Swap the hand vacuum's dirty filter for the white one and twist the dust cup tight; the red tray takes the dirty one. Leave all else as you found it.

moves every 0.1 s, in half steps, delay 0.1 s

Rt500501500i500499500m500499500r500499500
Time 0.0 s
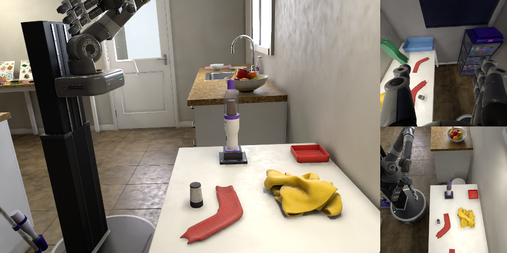C517 R439484460491550414401508515152t500408676i530590678m500590678r470590678e447448619

R509506508501494502500t500509500i500491500m500491500r500491500
R524516524504488505500t500512500i500488500m500488500r500488500
R539528543507478505500t500510499i500489499m500489499r500489499
R556536558511470507500t500508499i500490499m500490499r500490499
R562542566512466509500t500507500i500489500m500489500r500489500
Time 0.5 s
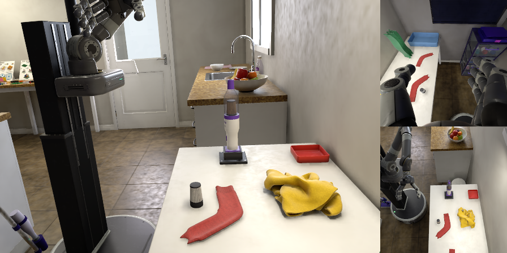C517 R446489467500553415400504502133t500420676i530576678m500576678r470576678e441446623

R566546568510462510500t500507500i500488500m500488500r500488500
R567548569513462510500t500507500i500488500m500488500r500488500
R566544568513462510500t500507499i500488500m500488500r500488500
R569544568513462510500t500508499i500488500m500488500r500488500e426454487
R569546568513462510500t500509499i500489500m500489500r500489500
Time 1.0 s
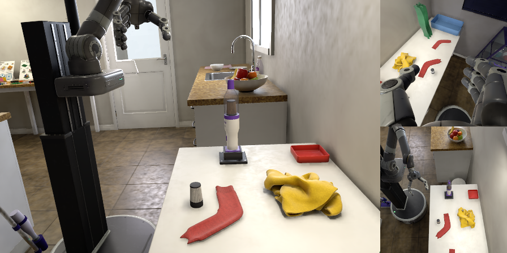C517 R465501486523562425406496467104t500430676i530558678m500558678r470558678e421437630

R568546567513462510500t500510500i500495500m500495500r500495500
R569546565513462507500t500511500i500496500m500496500r500496500
R570546567513462507500t500511500
R568546567513462510500t500499500i500499500m500499500r500499500
R570544567513462510500t500507500i500495500m500495500r500495500
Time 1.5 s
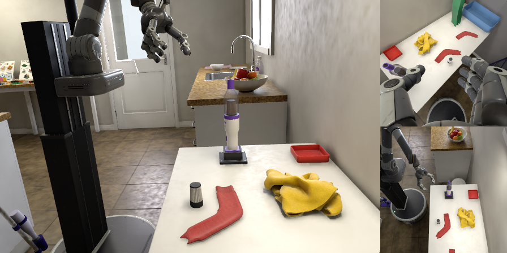C517 R485514506540573445424493436082t500444676i530549678m500549678r470549678e407425620

R572544566513462510500t500504500i500499500m500499500r500499500
R567542562512464509500t500505500e495468412
R560538557511468507500t500504500i500499500m500499500r500499500
R555536554512470506500t500502500i500501500m500501500r500501500
R554532549511472507500e525492445
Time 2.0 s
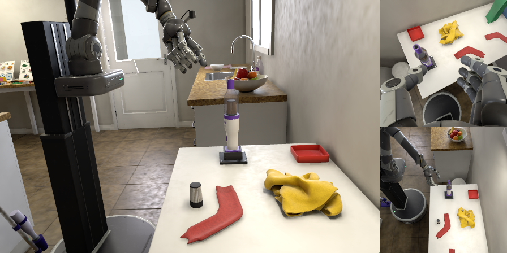C517 R503526524547582467449495414076t500449676i530547678m500547678r470547678e406418602

R551528546509472505500e539504472
R546528543509474505500
R538524536508480504500
R526516523507486502500
R510508510
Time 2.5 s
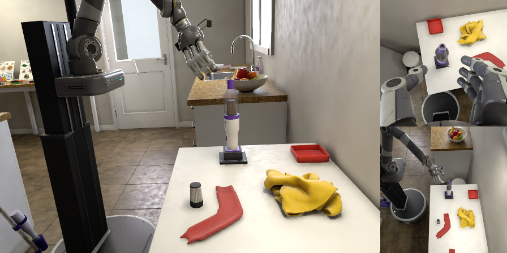C517 R516534536548586484470499405076t500449676i530548678m500548678r470548678e415418593

hold
hold
hold
hold
R521510494503504508500
